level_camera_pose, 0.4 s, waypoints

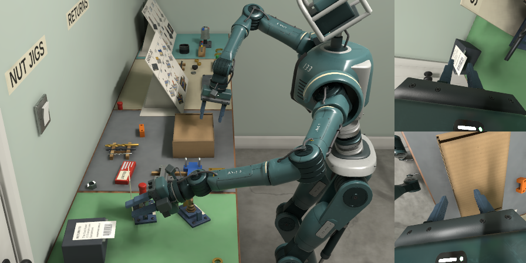R 38 871 1767, -21 98 0, -98 -21 0, 62. L -199 868 1177, -93 36 -7, 35 93 14, 30. Base. Camera 985, -1 47 88, 100 2 0
R509718692479598500402479500062 L450717544407536493535593514030 B500500500

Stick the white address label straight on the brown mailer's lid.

L448727537406534492534594504030
